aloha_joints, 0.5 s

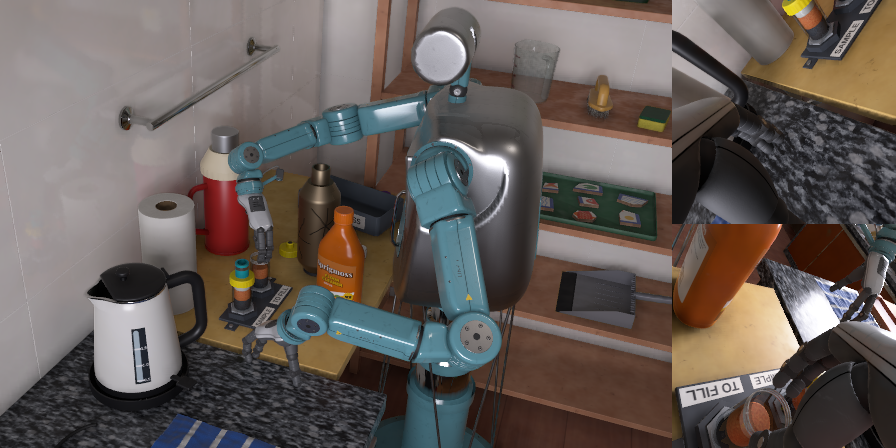R joints 78 -1 -84 54 108 -72 -75, 458 80 919, 0 0 -100, -54 84 0, 44, tips 15 17 124, 21 75 125, 4 77 125. L joints -28 39 36 120 69 -69 -32, 310 429 882, 0 0 -100, -90 43 0, 96, tips 15 12 123, 21 -106 124, 4 -106 125. Torso joints 341. Base. Camera -45 1546 1849, 19 -86 -48, -97 -25 5
[-0.497, 0.675, 0.633, 2.095, 1.207, -1.212, -0.563, 1.00, 0.015, 0.012, 0.123, 0.021, -0.106, 0.124, 0.004, -0.106, 0.125, 1.359, -0.010, -1.466, 0.941, 1.878, -1.263, -1.316, 0.46, 0.015, 0.017, 0.124, 0.021, 0.075, 0.125, 0.004, 0.077, 0.125, 0.341, 0.000, 0.000, 0.000]

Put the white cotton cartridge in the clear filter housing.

[-0.498, 0.675, 0.634, 2.096, 1.207, -1.212, -0.563, 1.00, 0.015, 0.012, 0.123, 0.021, -0.106, 0.124, 0.004, -0.106, 0.125, 1.383, 0.023, -1.454, 1.005, 1.876, -1.262, -1.251, 0.51, 0.015, 0.014, 0.124, 0.021, 0.078, 0.125, 0.004, 0.079, 0.125, 0.341, 0.000, 0.000, 0.000]
